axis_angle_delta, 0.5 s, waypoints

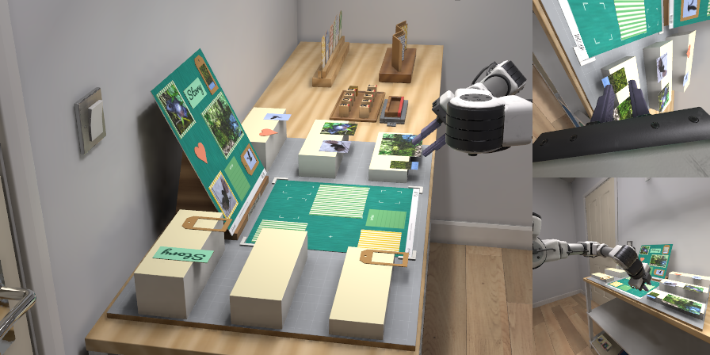R 615 -267 97, 71 -12 -69, 68 -12 72, 24. Base. Camera 870 1349 746, 5 -91 -41, -100 -4 -3

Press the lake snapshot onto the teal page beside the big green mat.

position: -1.4 -1.1 -0.4; rotation: -0.16 -0.99 -0.02 2.3
base: 0.0 0.0 0.0
